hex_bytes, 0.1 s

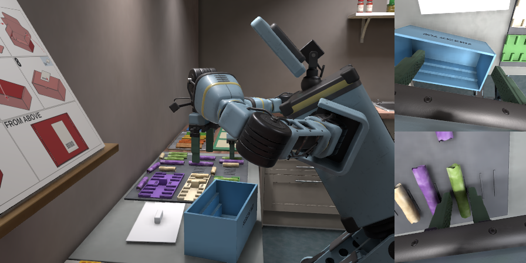R 163 484 1740, 0 100 1, 14 -1 99, 28. L 17 289 1069, 0 100 1, 34 0 94, 110. Base. Camera 519, 0 21 98, 100 0 0

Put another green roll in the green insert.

7FF800825800800800BE3800800800800800800000800800800
